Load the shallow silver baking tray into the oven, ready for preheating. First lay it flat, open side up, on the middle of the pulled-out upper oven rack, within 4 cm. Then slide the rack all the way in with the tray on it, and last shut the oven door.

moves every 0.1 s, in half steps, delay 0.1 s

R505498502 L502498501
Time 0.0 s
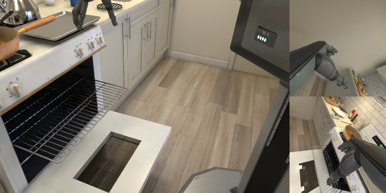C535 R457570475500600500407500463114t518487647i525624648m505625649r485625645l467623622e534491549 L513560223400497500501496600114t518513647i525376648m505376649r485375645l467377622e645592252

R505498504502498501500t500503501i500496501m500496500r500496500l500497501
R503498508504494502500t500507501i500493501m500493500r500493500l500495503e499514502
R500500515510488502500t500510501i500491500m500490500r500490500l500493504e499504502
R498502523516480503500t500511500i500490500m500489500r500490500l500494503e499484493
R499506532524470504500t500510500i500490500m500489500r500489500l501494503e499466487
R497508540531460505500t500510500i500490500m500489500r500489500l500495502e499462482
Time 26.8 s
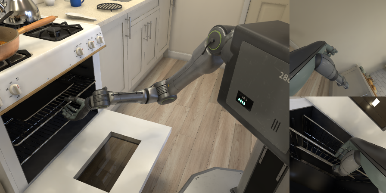C535 R403680498408496540496600502030t518531648i525580649m505579649r485581644l467583630e529661501 L512612223400497500501496600114t518513647i525376648m505376649r485375645l467377622e645643252

R455496522i501500500
R464498517
R469498515
R480498511
R490498507
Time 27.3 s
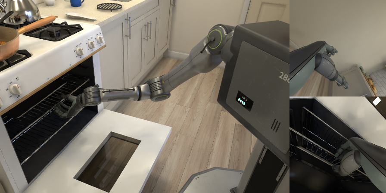C535 R396681501408497540497600501030t518531648i525579649m505579649r485581644l467583630e523658500 L513612223400497500501496600114t518513647i525376648m505376649r485375645l467377622e645643252

Ri500501501
hold
Rm500502500
R497496503
R514496498i500502501
R537496490500500500500
R571500479m500499500
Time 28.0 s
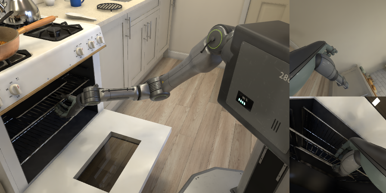C535 R396680501408497540497600501031t518531648i525580650m505580649r485581644l467583630e524658501 L512612223400497500501496600114t518513647i525376648m505376649r485375645l467377622e645643252

R599500470499500497500
R614500466499500497500
R621500465499500497500i500499499
R624502464497500497500
R625504466498500495500
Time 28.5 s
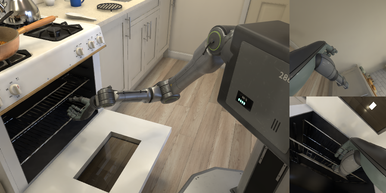C535 R421681493408500539500600500030t518531648i525579649m505579649r485581644l467583630e542666504 L513612223400497500501496600114t518513647i525376648m505376649r485375645l467377622e645643252

R627508471
R627512476500502496500
R628516483499502497500
R628520488497502497500
R630526495497500497500
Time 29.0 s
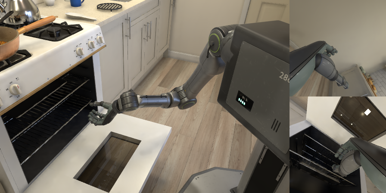C535 R449684488408504539504600498030t518531648i525579649m505579649r485581644l467583630e566673503 L513612223400497500501496600114t518513647i525376648m505376649r485375645l467377622e645643252

R629530501498500495500
R628536507498500495500
R627538511498502495500
R625540514498502495500
R624540516
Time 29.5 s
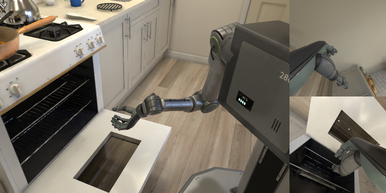C535 R475691489408509539508600497030t518531648i525579649m505579649r485581644l467583630e596673500 L513612223400497500501496600114t518513647i525376648m505376649r485375645l467377622e645644252

R624540516498500495500
R624540516498500495500
R622540516498500495500
R622542516498500495500
R622542516498500495500
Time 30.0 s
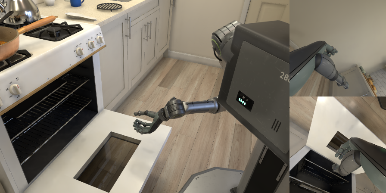C535 R502700492409513539512599495030t518531648i525579649m505579649r485581644l467583630e627666494 L513612223400497500501496600114t518513647i525376648m505376649r485375645l467377622e644644252

R623542518498500495500
R623542518498500495500
R622544517496500494500
R618552516
R612564515
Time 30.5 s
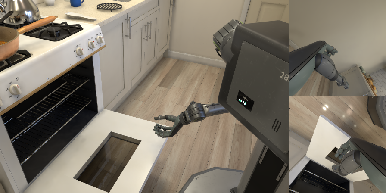C535 R529710496410517539516599493030t518531648i525579649m505579649r485581644l467583630e652651485 L513612223400497500501496600114t518513647i525376648m505376649r485375645l467377622e644644252

R596582515500500500500
R582596513501500503500
R559604511502500505500
R542606508502498505500
R525600507501498507500
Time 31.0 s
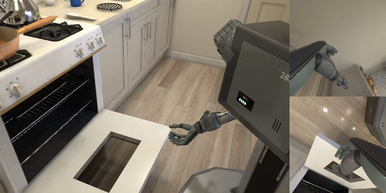C535 R548729498409514540513599494030t518531648i525579649m505579649r485581644l467583630e658648478 L513612223400497500501496600114t518513647i525376648m505376649r485375645l467377622e644644252

R515590505502500505500
R507582503502500505500
R505578502502500505500
R505576504502500505500
R505576502502500505500
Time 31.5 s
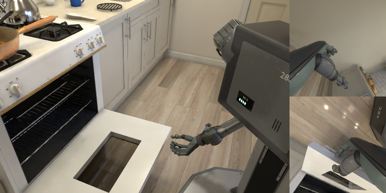C535 R551750499408508539507600497030t518531648i525579649m505579649r485581644l467583630e650656478 L513612223400497501501496600114t518513647i525376648m505376649r485375645l467377622e644644252

R505574504502500505500
R504568502502500505500
R503556503502500505500
R502536501
hold
